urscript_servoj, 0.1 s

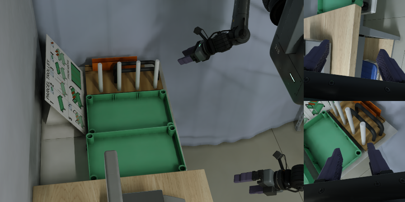R joints -4 82 -77 130 63 -55 -115, 288 -445 278, 63 -38 -68, -51 -86 0, 50. L joints -64 -1 11 130 -34 -16 99, 191 190 234, 66 -36 -66, -69 8 -72, 94. Torso joints 636. Base. Camera 712 909 1519, -14 -66 -74, -99 15 6
servoj([-0.0646, 1.4326, -1.3360, 2.2664, 1.1080, -0.9564, -2.0010]) # right
rq_move(119) # right
servoj([-1.1254, -0.0184, 0.1998, 2.2760, -0.5861, -0.2861, 1.7303]) # left
rq_move(0) # left
set_torso([0.636])
set_base([0.000, 0.000, 0.0000])

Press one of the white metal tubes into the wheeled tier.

servoj([-1.1247, -0.0187, 0.1992, 2.2769, -0.5856, -0.2884, 1.7307]) # left
